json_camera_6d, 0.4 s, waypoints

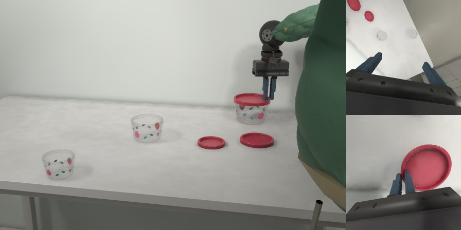R 324 -65 1434, 0 95 32, -100 2 -7, 10. L -236 -388 988, 0 95 32, -83 18 -53, 110. Camera 1234, 0 -95 -32
{"right": {"position": [0.324, -0.065, 1.434], "rotation": [0.070, 0.315, -0.946, -0.998, 0.021, -0.067], "gripper": 0.010}, "left": {"position": [-0.236, -0.388, 0.988], "rotation": [0.562, 0.261, -0.785, -0.827, 0.177, -0.534], "gripper": 0.110}}

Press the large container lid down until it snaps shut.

{"right": {"position": [0.324, -0.064, 1.433], "rotation": [0.071, 0.319, -0.945, -0.998, 0.023, -0.067], "gripper": 0.075}, "left": {"position": [-0.236, -0.388, 0.988], "rotation": [0.563, 0.262, -0.784, -0.827, 0.178, -0.534], "gripper": 0.110}}
